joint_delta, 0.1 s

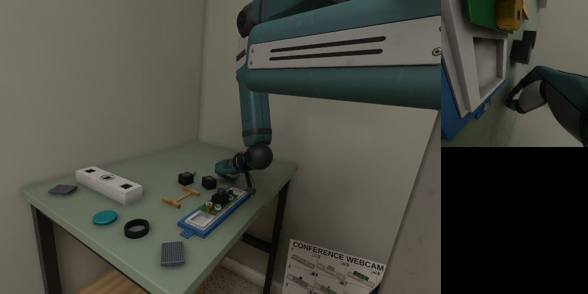R joints 8 86 114 -80 -64, 495 -82 815, 48 -61 -63, 78 62 0, 1, tips 16 34 124, 16 57 125, 6 44 68. Torso joints 832. Base. Camera -107 387 1133, 79 -55 -26, -55 -83 8

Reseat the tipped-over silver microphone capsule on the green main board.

R499518491472480499t500502500i499498500m500501500 B500500500
